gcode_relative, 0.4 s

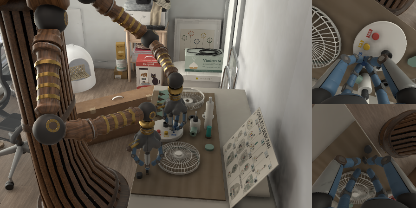R 465 -312 863, -1 0 -100, -12 99 0, 33, tips 0 -27 179, 26 0 178, 0 26 179, -27 0 178. L 572 -2 857, 0 0 -100, -95 30 0, 15, tips 0 15 178, 16 0 177, 0 -19 178, -18 0 178. Base. Camera 623 -1470 1886, -9 85 -52, 99 10 0

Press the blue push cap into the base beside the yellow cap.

T1 G91 G1 X0.1 Y0.3 Z0.1 A0.0 B0.0 C0.0 S34.0
T2 G91 G1 X0.0 Y0.5 Z-2.6 A0.2 B0.1 C-0.1 S0.2
T2 M100 (thumb) 0.0 -1.1 -1.0
